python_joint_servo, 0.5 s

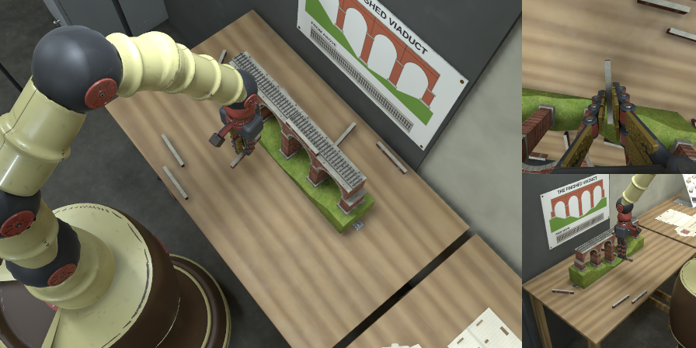R joints -5 9 39 101 0 31 -8, 513 40 140, 1 0 -100, -21 98 0, 9. Torso joints 258. Base. Camera 223 -429 1298, 22 31 -93, 78 -63 -3
arm.servo_j([-0.079, 0.150, 0.682, 1.760, 0.004, 0.538, -0.132])
arm.gripper.move(0.009)
torso.move(0.258)
base.move(0.000, 0.000, 0.000)

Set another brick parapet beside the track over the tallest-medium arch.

arm.servo_j([-0.086, 0.097, 0.551, 1.694, -0.002, 0.793, -0.434])
arm.gripper.move(0.000)
